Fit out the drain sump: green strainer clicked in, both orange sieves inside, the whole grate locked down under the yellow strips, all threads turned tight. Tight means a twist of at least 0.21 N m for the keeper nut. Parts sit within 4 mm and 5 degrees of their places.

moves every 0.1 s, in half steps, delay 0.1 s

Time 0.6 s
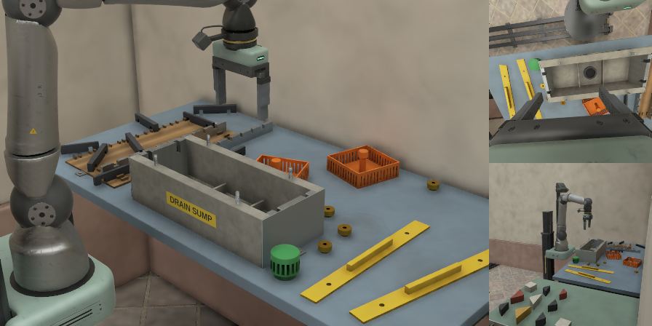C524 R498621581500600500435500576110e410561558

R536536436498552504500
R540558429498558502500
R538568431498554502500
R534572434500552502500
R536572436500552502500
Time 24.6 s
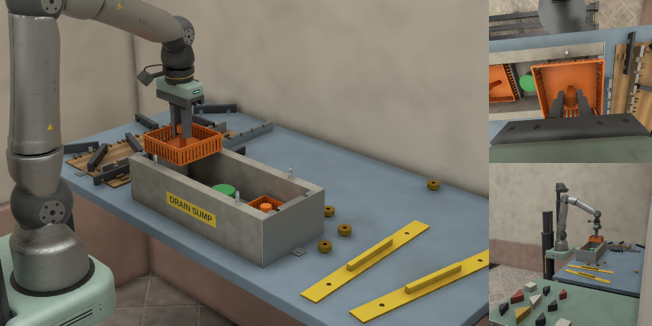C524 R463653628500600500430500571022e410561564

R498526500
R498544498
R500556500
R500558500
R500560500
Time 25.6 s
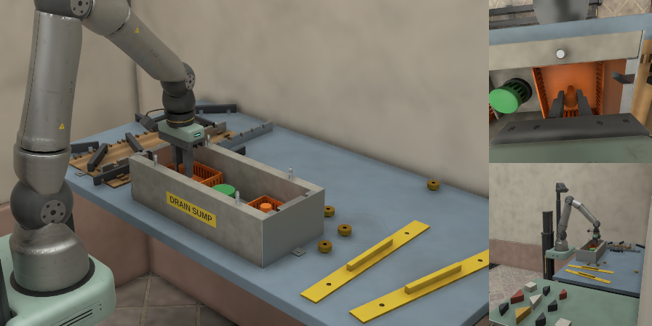C524 R463679628501600500430500571022e420563571

hold
hold
R500502500500500500517
hold
R500502500
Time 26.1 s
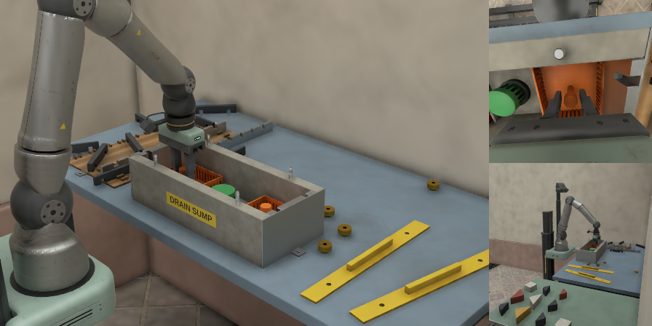C524 R463680628501600500430500571040e421564572

hold
R500498500
R500488500
R500474500
R498448502
R499426508500500500492
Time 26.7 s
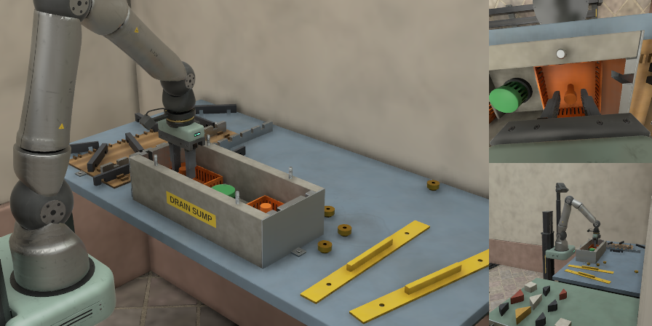C524 R463676628501600500430500571040e419563571

R494428528
R487446553
R481468577
R476488592
R474500600
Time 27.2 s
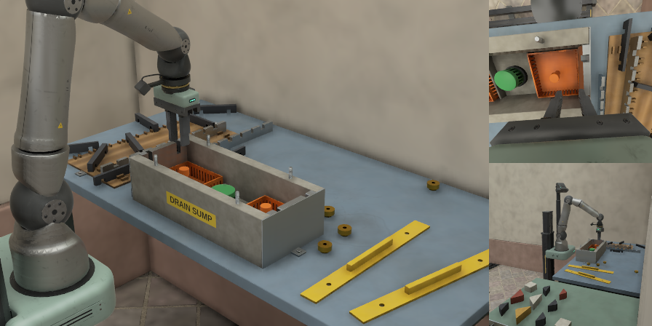C524 R459662642501600500430500571032e416563571

R474500600
R474500600e540526560
R476502598
R476502598
R474506600
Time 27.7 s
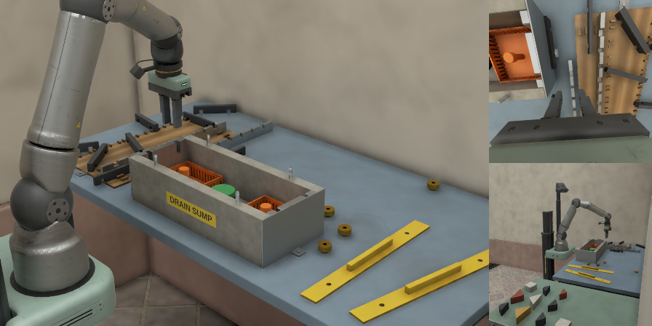C524 R453662669501600500430500571032e426569587

R476522592500500500500
R479540581
R486556557
R492564533
R497548512
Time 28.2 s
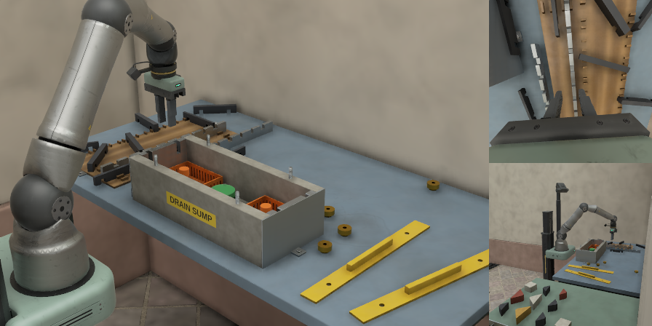C524 R447672690500600499430501571032e431580606

R500528504
R500510500
hold
hold
hold
R500508498500500502490
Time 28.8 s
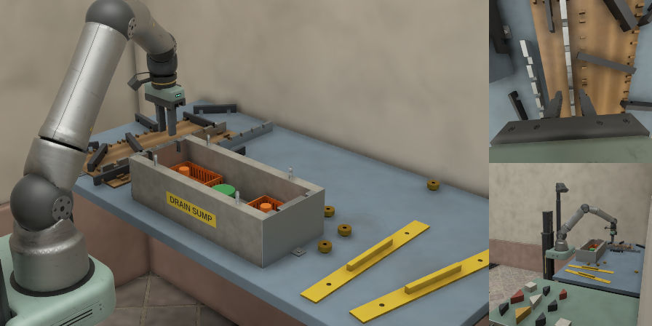C524 R447677691501600500430500571032e432583609

R498520498
R498536500
R498548500
R500544500
R500534500
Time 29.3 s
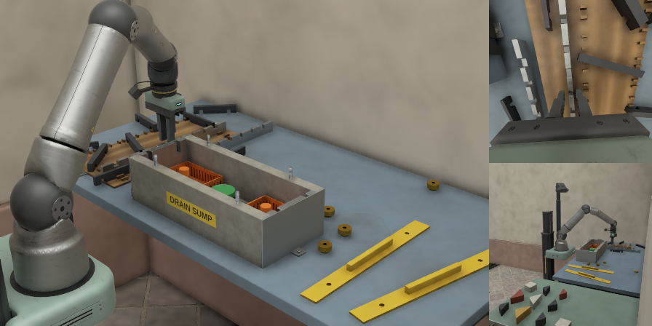C524 R447684691500600500430500571022e434585611

R500518500
R500506500500500500478
hold
hold
hold
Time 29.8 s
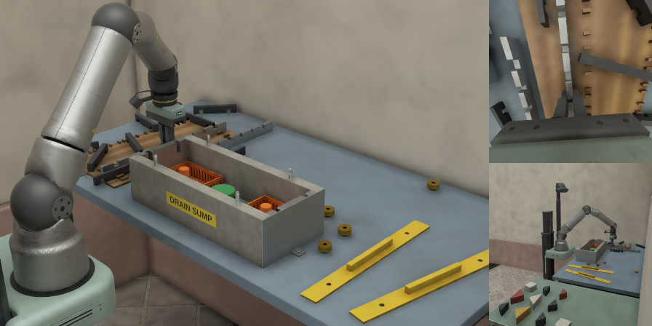C524 R447689691500600500430500571009e434587613

R500498500
R500488500
R500470500
R504438494500504500500
R509412485500508500500
R518404471500518500500
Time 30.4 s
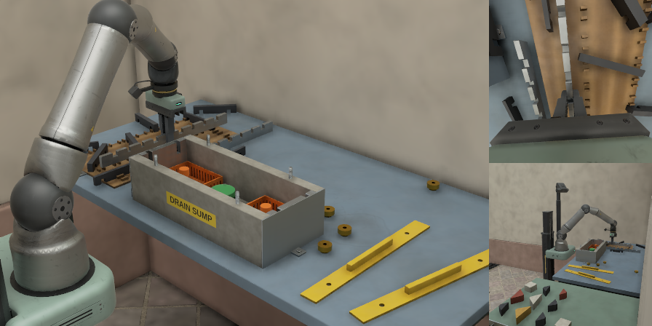C524 R447680690500600500431500573010e433584610

R527410456500526500500
R534416444500532500500
R538422437500536500500
R542436431498540500500
R545452425498542502500
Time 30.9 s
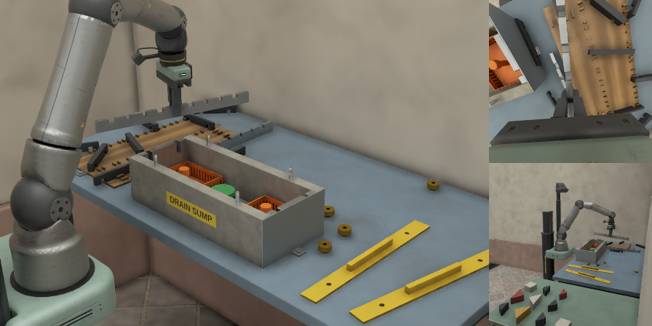C524 R456657676499600500455500589010e428573595

R547472421500544502500
R549488419500546500500
R549496419498546500500
R549500419498546500500
R549498419500546500500
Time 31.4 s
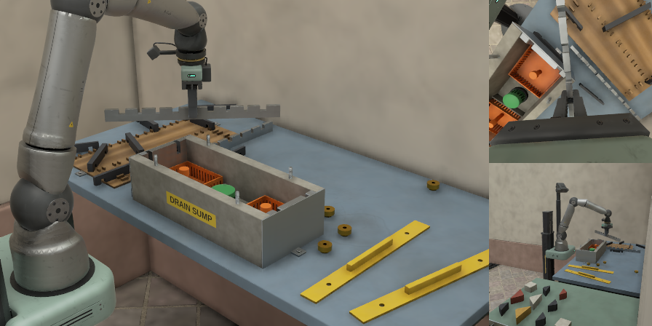C524 R469652654498600500497500600010e424567582

R549498421500546500500
R549498419500546500500
R549498419500546500500
R549498419500546500500
R549500421498546502500
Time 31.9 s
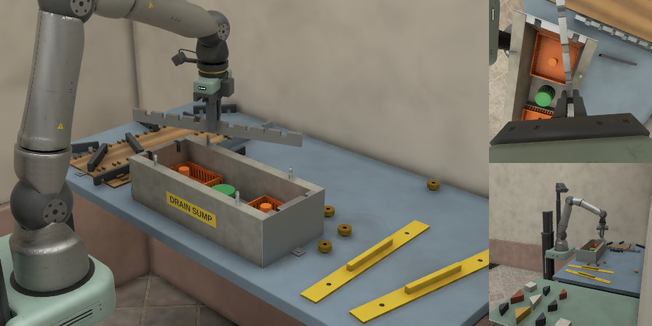C524 R482652631498600501542500591010e421564573

R547498423500544500500
R542502431500538500500
R529518450500528500500
R518536473500516500500
R507536488
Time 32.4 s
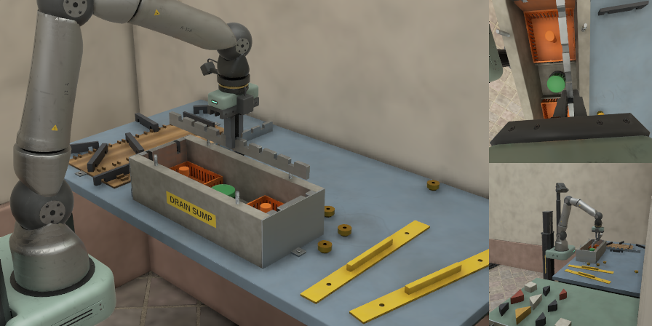C524 R493655614498600502570500571010e422563569

R502524496500502500500
R500512500
hold
hold
hold
R498502500
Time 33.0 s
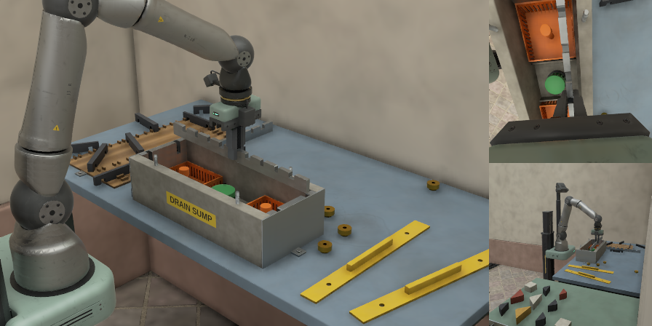C524 R493660613498600502571500570010e424564570

R496506498498500500500
R498508498
R500508500
R502510498
R502510496
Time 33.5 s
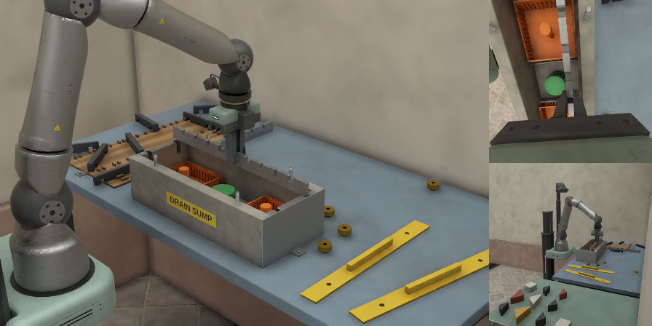C524 R493662613498600501571501570010e424564570

R502510498
R500512500500500498500
R500516500
R498522502498500498500
R498524502
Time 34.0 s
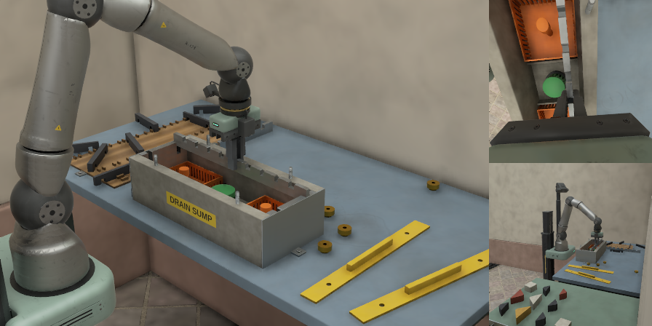C524 R493667612499600501571500570010e425564571

R498524500498498498500
R500514498
hold
hold
R500500500498500500510
R500500500500500500508
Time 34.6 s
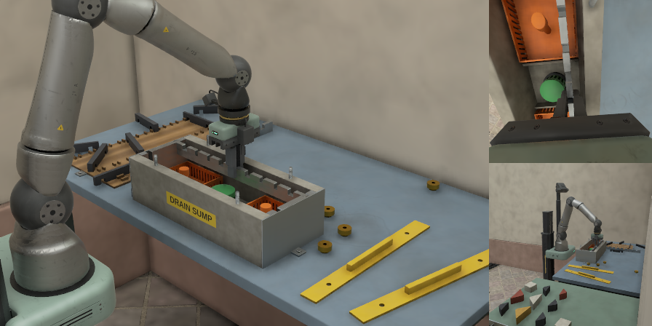C524 R493671613500600500571500570010e427565572

hold
hold
R500492500
R500478500
R500462502
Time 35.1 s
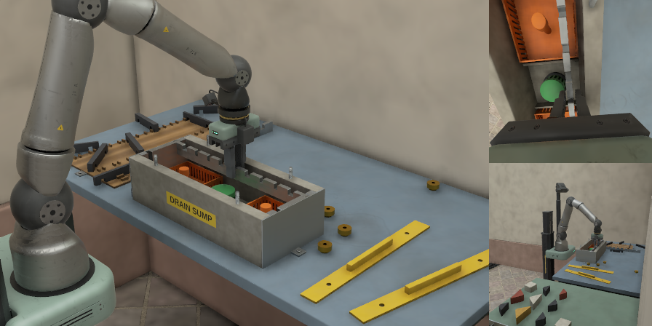C524 R493670612500600500571500570018e427565572

R498448506498498500500
R496452524498486500514
R491472553500470500500
R487492577500458500500
R486498595500448500500
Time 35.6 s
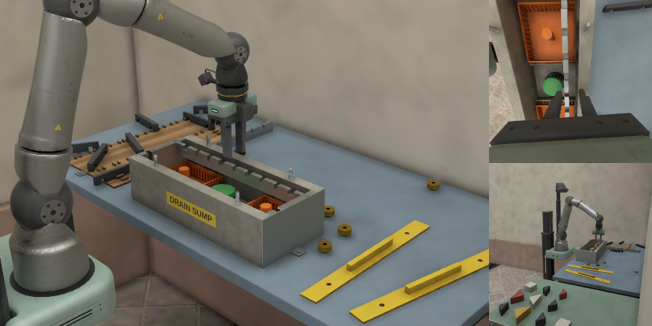C524 R492659618500600499563500578032e424564572

R483500605500442500500e532518536
R483500607500440500500
R483500605502440500500
R483502607502440500500
R483500607500440500500
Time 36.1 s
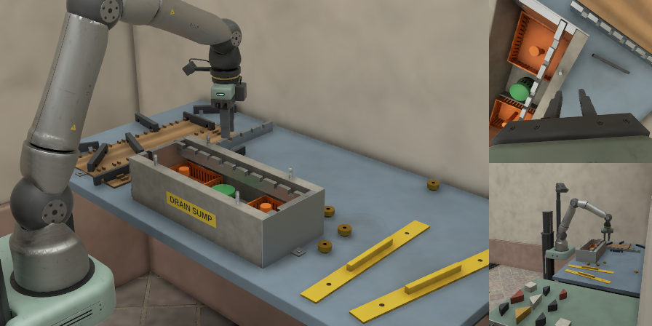C524 R488659646501600500513500599032e432569582

R483500607500440500500
R481504605500442502500
R483508605500442500500
R484522601502444500500
R484544591502450500500
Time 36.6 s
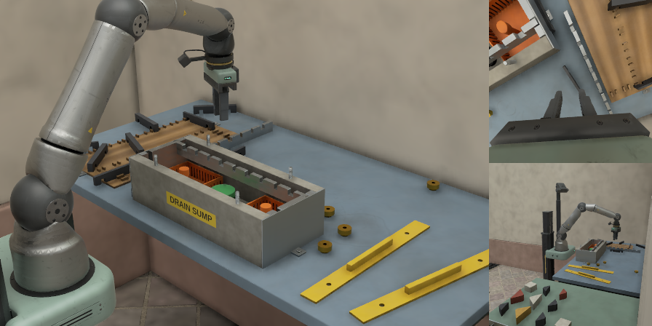C524 R483660676500600499458501591032e441580599

R489564573500460500500
R491576551500472500500
R496566526502484500500
R499542510
R500520502
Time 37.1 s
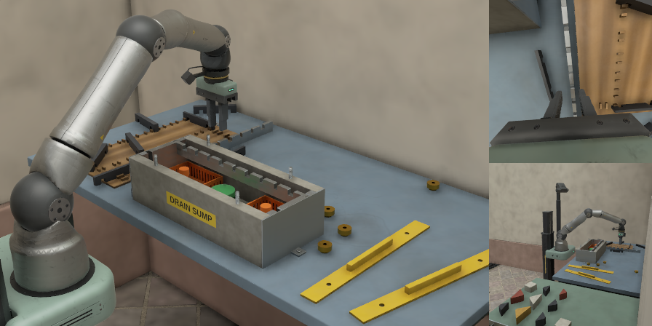C524 R480676693500600500430500571032e446594613

hold
hold
hold
R500500500
R500502500
R498508500
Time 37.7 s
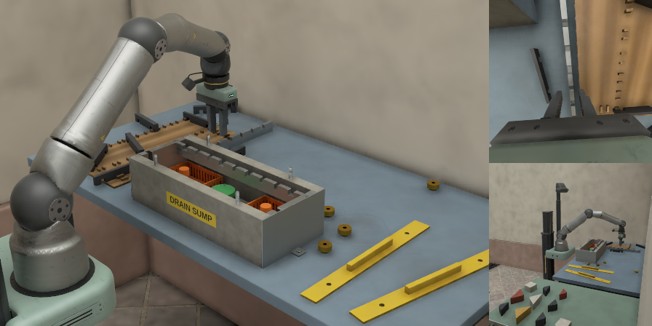C524 R480679693500600500430500571032e447594613

R496520498
R496536498
R498548500
R500544502
R500534500
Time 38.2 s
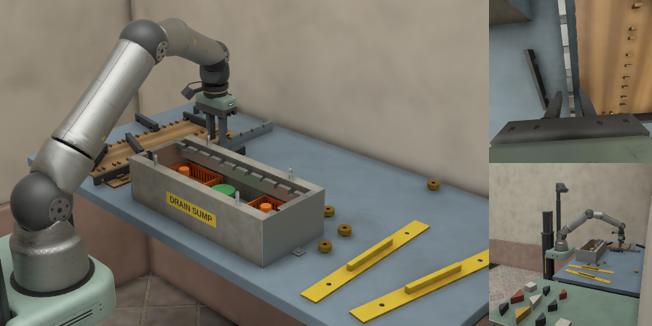C524 R479686693500600500430500571032e447596615

R500518498
R500506500500500500468
R502500500
hold
hold
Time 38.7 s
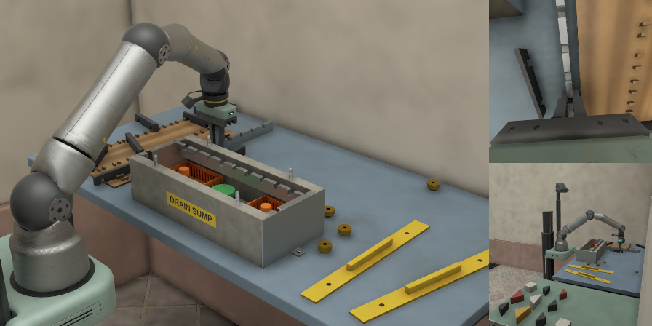C524 R479691693500600500430500571009e448598616

R500498500
R500488500
R500472498
R499440488500506500500
R500414474500512500500
R501408454500522500500
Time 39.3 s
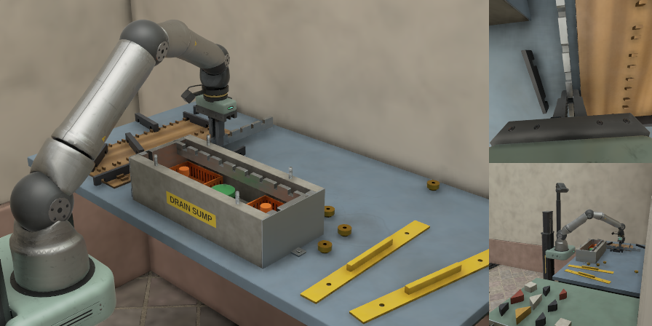C524 R479684692500600500431500573010e447595614

R500414438500530500500
R498420430500532500500
R497422426498534502500e474446436
R499430422498536502500
R501438416500538500500
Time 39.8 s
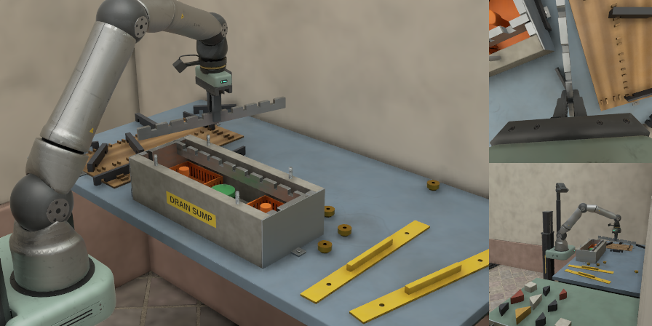C524 R479661676500600500454500589010e439579598

R498458408500542500500
R500478402498546502500
R500492402498546502500
R500498402500546500500
R498498402500546500500
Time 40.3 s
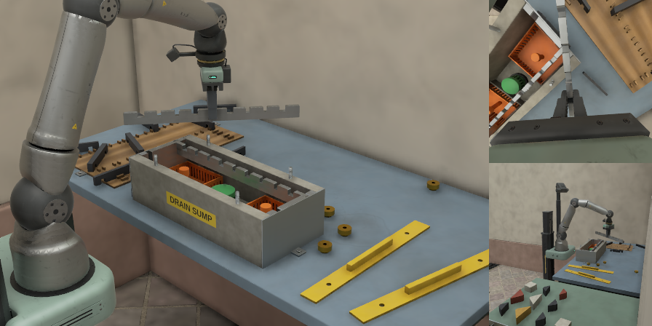C524 R479652650499600500493500600010e428567581

R500498402498546502500
R500498400498546502500
R500498400500546500500
R498498402500546500500
R498498404500544502500
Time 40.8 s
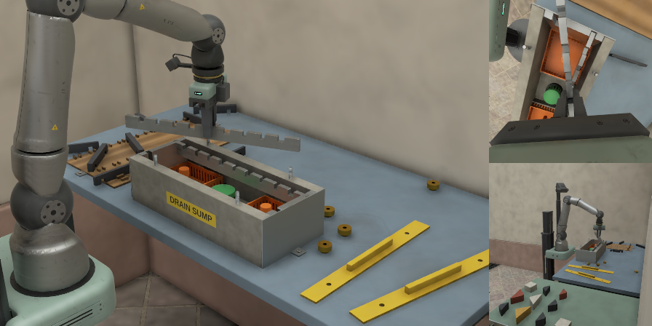C524 R478652623498600501538500593010e416562566

R500498408500542502500
R499502416500538500500
R500520440498528500500
R500534466498516500500
R501534486
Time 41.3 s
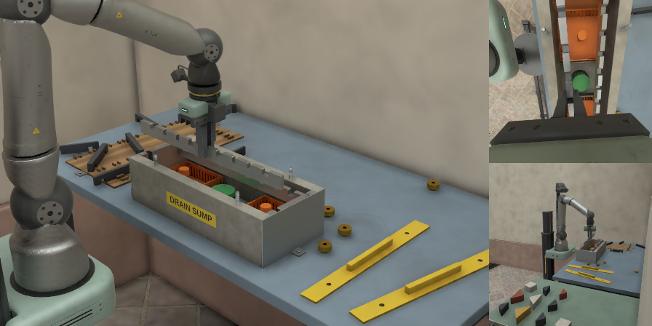C524 R478654600498600502569500572010e406560558

R500524496500502500500
R500512500
hold
hold
hold
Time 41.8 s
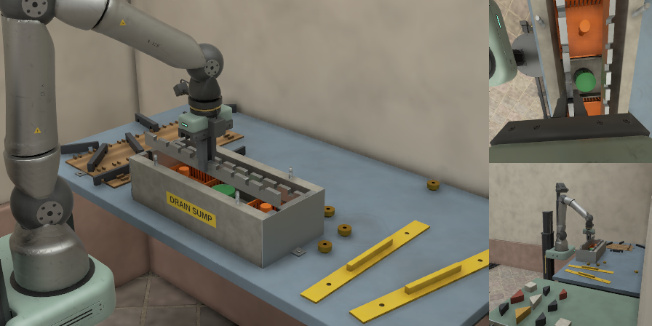C524 R478660598498600502571500570010e408561559

R498502500
R498508500
R500510500
R500510500
R502510498
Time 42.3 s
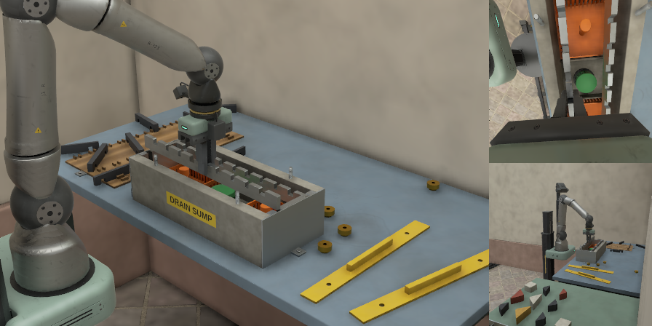C524 R478662598498600502571500570010e409561559

R504510498
R504510498
R500512500
R498516500500500498500
R498522502498500498500
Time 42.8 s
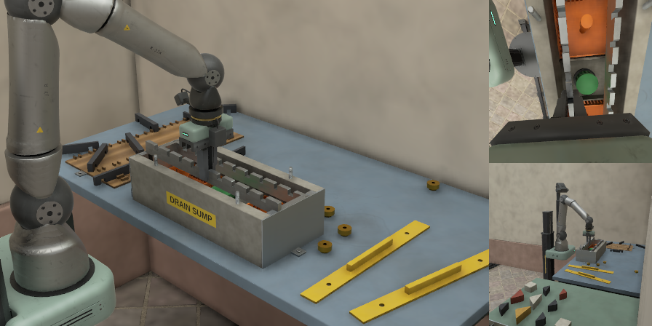C524 R478666598498600501571500570010e410561560

R498524502498500498500
R500524500
hold
R500502500
R500500500500500500500
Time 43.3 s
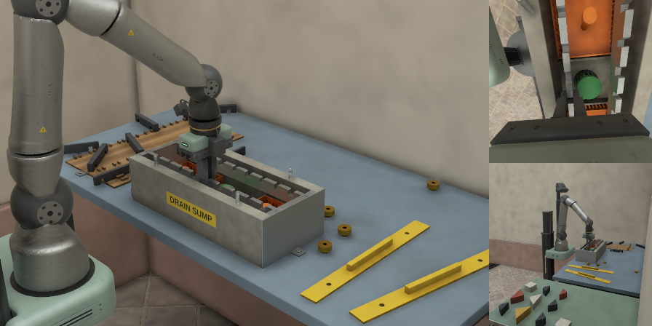C524 R478671598500600500571500570010e413561562

hold
R500502500500500500510
R500502500500500500508
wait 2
R500498500
R500486500
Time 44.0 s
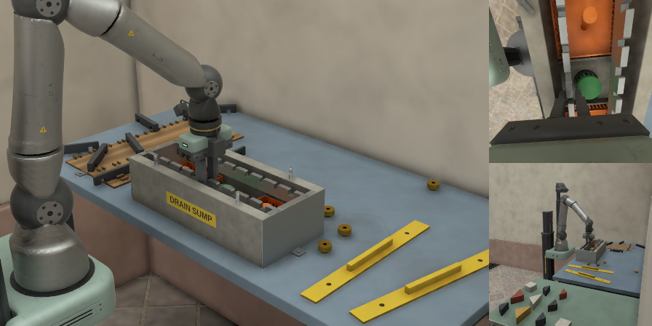C524 R478671598500600500571500570018e413561562

R498468502
R496446504500498500500
R491430509500492500516
R474442528502478504500
R453466551504462506500
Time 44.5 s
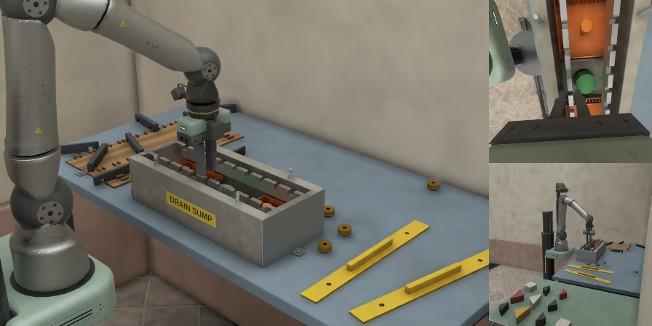C524 R477660599500600500569500572018e407561558

R436486568505450510500
R425496577505444512500
R423500579505440512500
R423500579505440512500
R423500577503440512500
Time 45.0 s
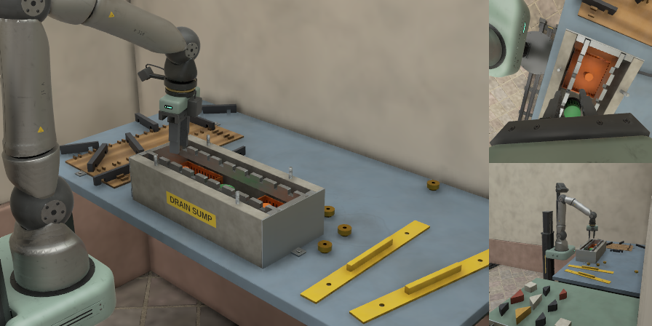C524 R460655617491600502529501596034e405560559

R423500577501440514500
R423500577499440514500
R425502577499440512500
R425512575497442512500
R428526571497444510500
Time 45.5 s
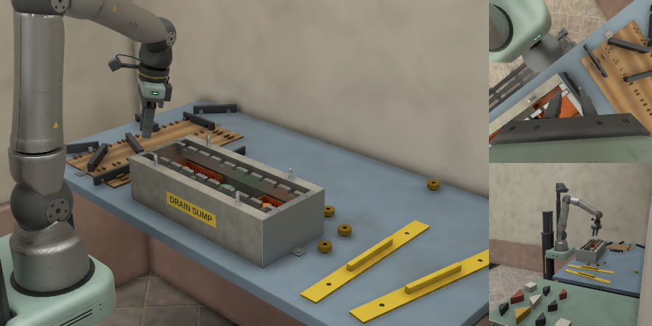C524 R439655639480598493472501596034e411562569

R436548564497450510500
R445566554497456508500
R462578538496468506500
R476578526498480502500
R489556513
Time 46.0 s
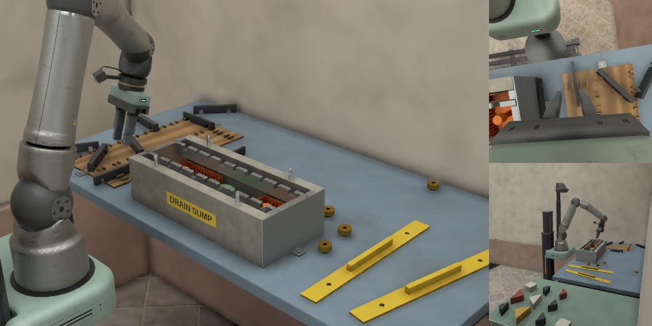C524 R423670655478595479433500574034e421569589

R496530502500498500500
R500510498
hold
hold
R500508500
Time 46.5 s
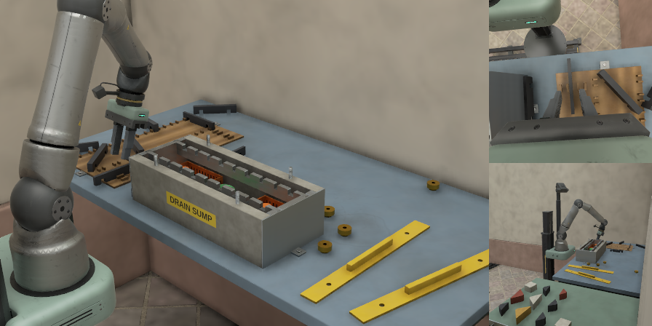C524 R421678656478595478430500571034e423571595

R498518500
R498532498500502502500e515508511
R500542498e519512515
R500540500
R498530500
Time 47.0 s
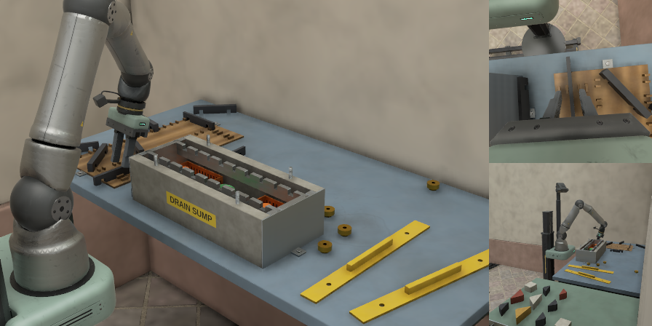C524 R421684656477595479431500572034e426573597

R500516500
hold
hold
R500500500502500500466
hold
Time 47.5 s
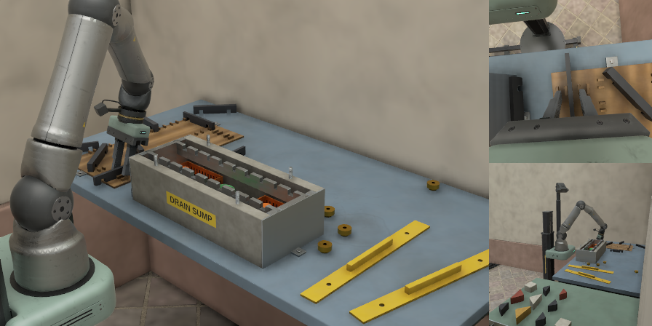C524 R421689656477595479431500572034e427575599

hold
hold
R500498500
R500486500
R502470500
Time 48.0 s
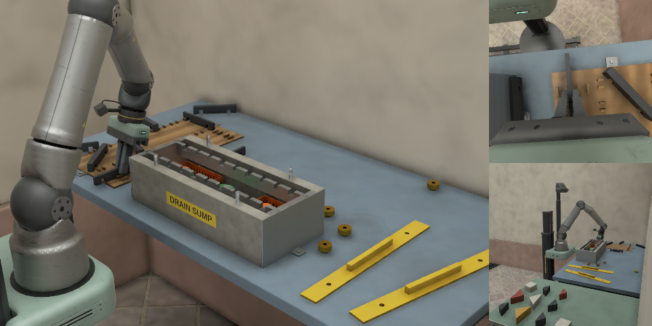C524 R421688656477595479431499572007e427575599

R512442493
R525418486498500500500
R543410475
R556418466496498502500
R562422462
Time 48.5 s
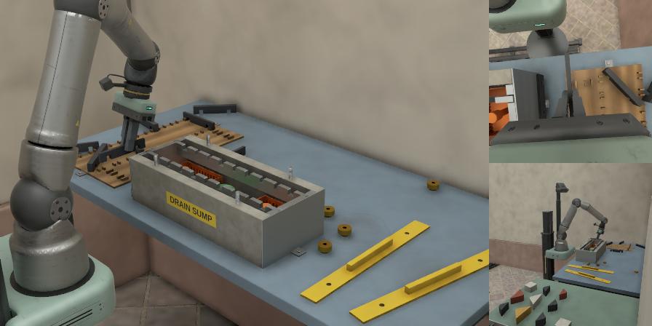C524 R428670652477595479431500572007e423569589

R566428462496500502500
R571436457496500502500
R577446455496500502500
R583466451496500502500
R587486448496498502500
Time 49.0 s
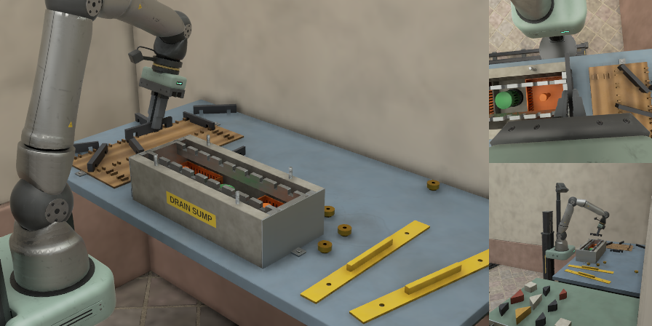C524 R447652640475594476430500572007e422566579

R581498451496498502500
R568506460
R545524475498500500500
R523540486
R508538495
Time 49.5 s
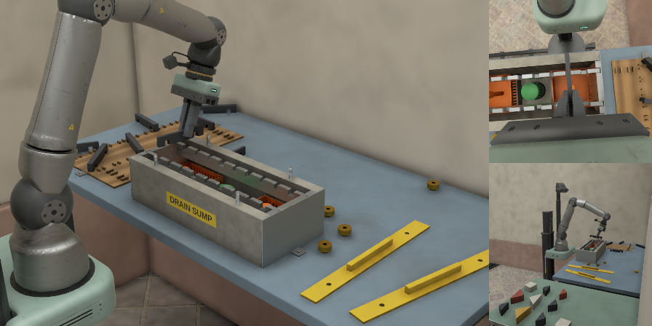C524 R465655629474593474430500571007e428567578

R502526500
R498514500
hold
hold
hold
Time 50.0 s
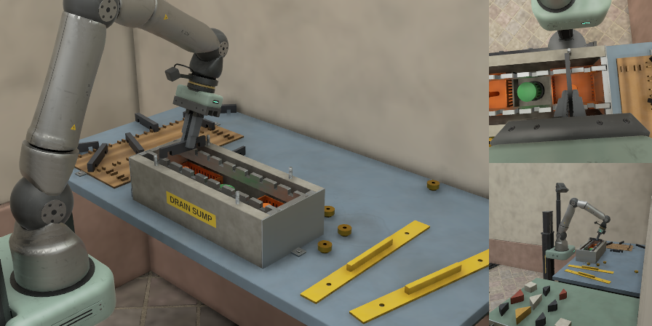C524 R465660629474593473429501571007e430568580

R500504502500500502500
R502508502
R502510502
R500508502
R502508502
R504510504502500500500
